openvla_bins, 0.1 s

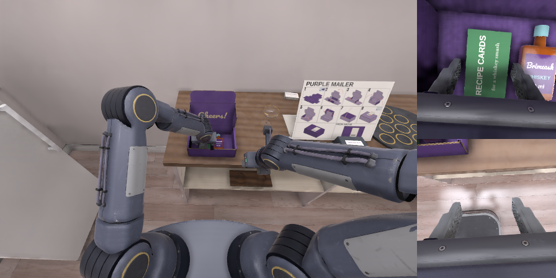R 174 94 623, 0 27 96, 100 0 0, 70. L -19 21 856, 2 28 96, 100 3 -2, 70. Base. Head 0 52. Camera 1511, 0 -61 -79

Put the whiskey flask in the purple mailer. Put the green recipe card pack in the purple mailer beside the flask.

128 128 128 128 128 128 162 128 128 128 128 128 128 173 128 128 128 128 128
